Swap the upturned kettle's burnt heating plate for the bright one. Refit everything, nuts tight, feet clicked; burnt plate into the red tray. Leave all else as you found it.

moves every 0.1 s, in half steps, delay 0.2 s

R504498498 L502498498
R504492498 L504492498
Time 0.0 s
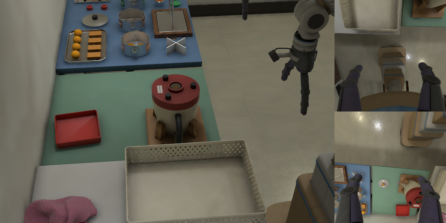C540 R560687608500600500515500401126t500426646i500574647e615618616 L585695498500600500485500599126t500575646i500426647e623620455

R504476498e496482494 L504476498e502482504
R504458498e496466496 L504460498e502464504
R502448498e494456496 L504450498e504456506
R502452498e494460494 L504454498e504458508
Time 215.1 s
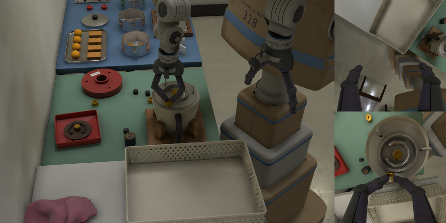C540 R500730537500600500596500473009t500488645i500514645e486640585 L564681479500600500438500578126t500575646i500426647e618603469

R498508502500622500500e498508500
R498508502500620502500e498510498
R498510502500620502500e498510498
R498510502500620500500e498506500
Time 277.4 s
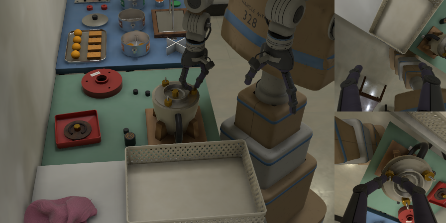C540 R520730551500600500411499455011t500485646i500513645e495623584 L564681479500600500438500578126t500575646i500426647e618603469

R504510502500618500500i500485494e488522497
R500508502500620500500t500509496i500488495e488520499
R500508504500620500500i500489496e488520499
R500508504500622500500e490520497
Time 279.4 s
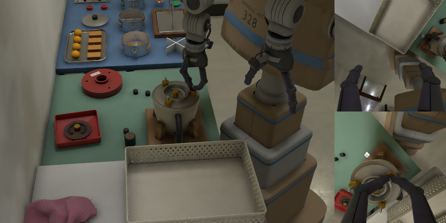C540 R520730552500600500566500425003t500489644i500509643e487636585 L563681479500600500438500578126t500575646i500426647e618603469

R500508502498612500500i500494498
R500498502498570500500t500505499i500495499
R500490502498518500500i500496499
R500488502498458500500i500496499
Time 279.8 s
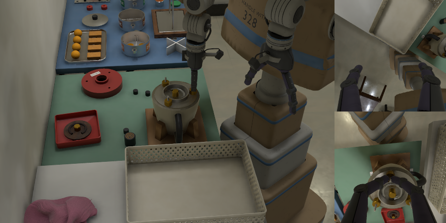C540 R521730551500600500486500401003t500489644i500509643e486638585 L563681478500600500438500578126t500575646i500426647e618603469

R500490502500410500500t500499500i500504502
R502496502500388500500t500497501i500505502
R502498502500384500500e504486500
R502498502500382500500t500497501i500503501
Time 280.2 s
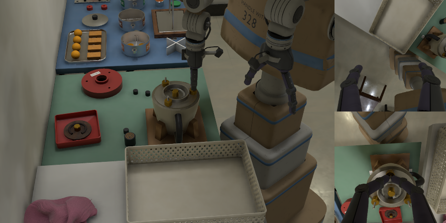C540 R520729551500600500510500400003t500490645i500510645e486637585 L563681479500600500437500578126t500575646i500426647e618603469

R502498502500386500500
R502498502500386500500
R500498502500384500500e506486500
R500498502500386500500
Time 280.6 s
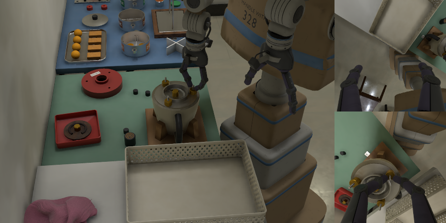C540 R520729551500600500582500443011t500486646i500514646e487635585 L563681479500600500438500578126t500575646i500426647e618603469

R502496502500384500500
R502498502500384500500
R500498502500382500500e504488500
R500498502500384500500
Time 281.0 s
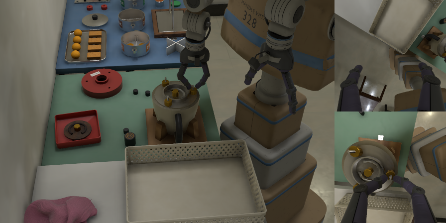C540 R520729551500600500596500526011t500486646i500514646e489632585 L563681479500600500438500578126t500575646i500426647e618603469

R502498502500386500500
R502498502498386500500
R502498502498384500500e506486500
R500498504500384500500
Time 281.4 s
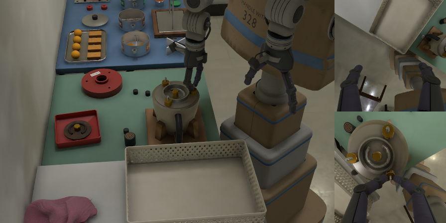C540 R520729551500600501541500591011t500486646i500514646e490630585 L563681479500600500438500578126t500575646i500426647e618603469

R502496502500386500500
R502498502500386500500
R500498502500386500500e508488500
R500498502500386500500
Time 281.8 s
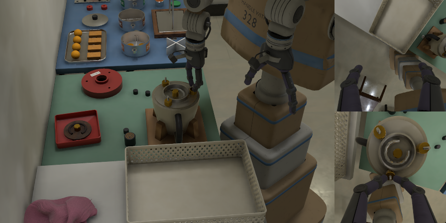C540 R521729551500600500456500590011t500486646i500514646e491627585 L563681479500600500438500578126t500575646i500426647e618603469

R502498502500384500500
R502496502498384500500
R500498502498384500500e506488500
R500498502500384500500
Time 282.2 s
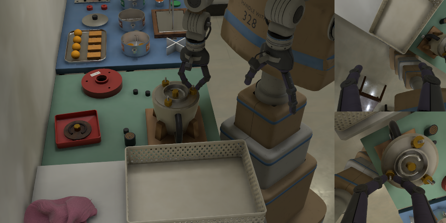C540 R520729551500600500403500524011t500486646i500514646e493625584 L563681479500600500438500578126t500575646i500426647e618603469

R502498502500392500500
R502498502500434500500
R500498502500474500500
hold
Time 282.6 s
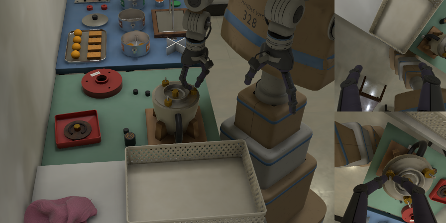C540 R520729551500600500413500451011t500486646i500514646e495623584 L563681479500600500438500578126t500575646i500426647e618603469

hold
R502506504
R502516504500510500500
R502512502500550500500
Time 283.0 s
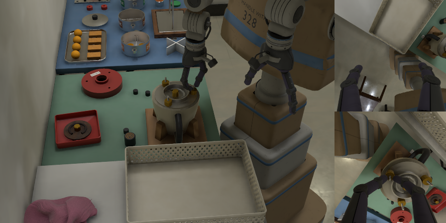C540 R520729551500600500425500434011t500486646i500514646e495623584 L563681479500600500438500578126t500575646i500426647e618603469

R502508504500592500500e492514498
R502508504500612498500e492514500
R502508504500616498500
R502508504500618500500i500500502
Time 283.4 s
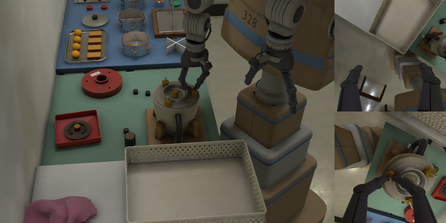C540 R520730551500600500406499465011t500486646i500514645e494624584 L563681479500600500438500578126t500575646i500426647e618603469

R502508502500616500500t500503499i500498500
R502508502500616500500t500507497i500491497
R502508502500616498500t500511496i500486495e492518498
R502508502500620498500t500510496i500485494
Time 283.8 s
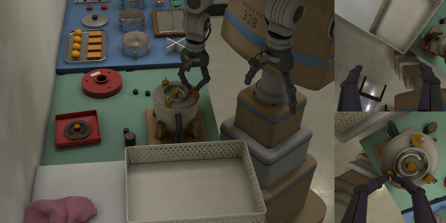C540 R520730551500600500413500549011t500486646i500514646e492627584 L563681479500600500437500578126t500575646i500426647e618603469

R502506502500620500500t500510496i500484494
R502506502500616500500i500483493
R502506502500618500500e492516500
R502506502500618500500
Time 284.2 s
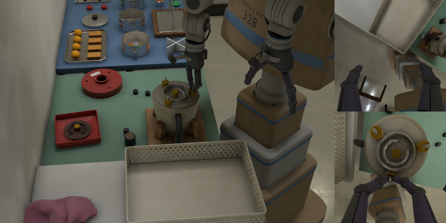C540 R520731551500600500481500598009t500488645i500514645e490629584 L563681479500600500438500578126t500575646i500426647e618603469

R502506502500618500500
R502506502500618500500
R502506500500616500500e494516498
R502506500500616500500
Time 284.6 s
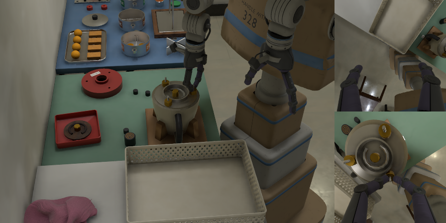C540 R520731552500600500564500577008t500488645i500514645e489632585 L563681479500600500438500578126t500575646i500426647e618603469

R500506502500618500500
R500506502500618500500e494516500
R500506502500620500500
R500506502500620500500
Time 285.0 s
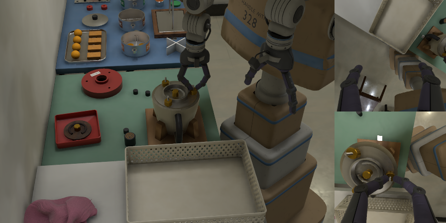C540 R521731552500600500600500502008t500489645i500514645e488635585 L563681479500600500438500578126t500575646i500426647e618603469

R500506502500618500500
R500506502500618500500e496516498
R500506502500618500500
R500506504500618500500
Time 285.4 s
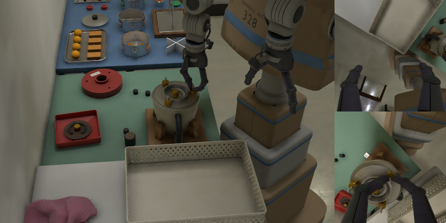C540 R521731551500600500565500424008t500488645i500514645e486638585 L563681479500600500438500578126t500575646i500426647e618603469

R500504504500610500500e498512500
R500496504500568500500
R502486504500528500500e504484502
R502486504i500484494e504484502
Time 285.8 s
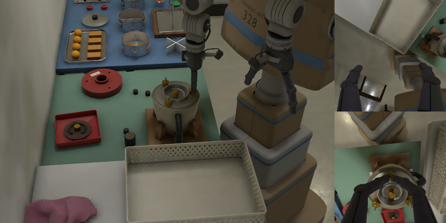C540 R520731551500600500486500401008t500489645i500513645e486639585 L563681478500600500437500578126t500575646i500426647e618603469

Rt500507498i500489496
Rt500501500i500499500
Rt500497502i500504502
R500496502500492500500t500498501i500503501
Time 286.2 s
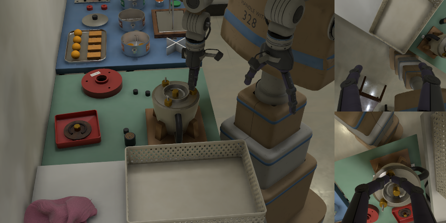C540 R520729552500600500474500403001t500491644i500509644e486637585 L563681479500600500438500578126t500575646i500426647e618603469

R500496502500452500500t500500499i500500499
R502498502500412500500t500498499i500501499
R502498502500394500500t500487500i500512500e504488500
R502498502500388500500t500486501i500513501
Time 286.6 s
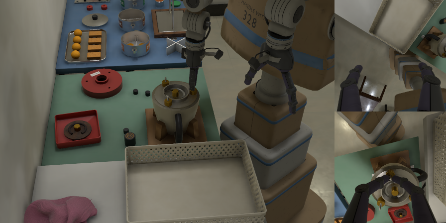C540 R520729552500600500490500401006t500489645i500511645e486637586 L563681479500600500438500578126t500575646i500426647e618603469

R502498502500388500500i500511502
R500498502500386500500
R500498502500386500500i500503501e504488500
R502498502498388500500t500499500
